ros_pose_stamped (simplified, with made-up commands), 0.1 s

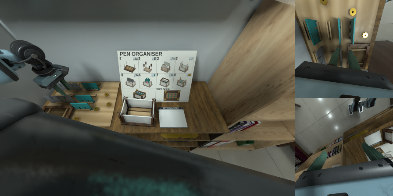R 289 -321 359, 0 0 -100, 0 100 0, 110. L 366 521 140, -1 -1 -100, -100 -2 1, 28. Base. Head 15 53. Camera 141 19 542, 58 15 -80, 26 -97 0
right_pose: {position: {x: 0.2895, y: -0.3205, z: 0.3594}, orientation: {x: 0.000, y: 1.000, z: 0.000, w: 0.000}}
right_gripper: {position: 0.1100}
left_pose: {position: {x: 0.3665, y: 0.5206, z: 0.1395}, orientation: {x: 0.713, y: -0.701, z: -0.001, w: 0.005}}
left_gripper: {position: 0.0282}
base: {forward: 0.0000, left: 0.0000, turn_left: 0.000}
head: {pan: 0.260, tilt: 0.931}

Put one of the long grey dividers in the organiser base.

right_pose: {position: {x: 0.2897, y: -0.3205, z: 0.3593}, orientation: {x: 0.000, y: 1.000, z: 0.000, w: 0.000}}
left_pose: {position: {x: 0.3619, y: 0.5690, z: 0.1395}, orientation: {x: 0.763, y: -0.647, z: -0.005, w: 0.003}}
base: {forward: 0.0000, left: 0.0001, turn_left: 0.000}
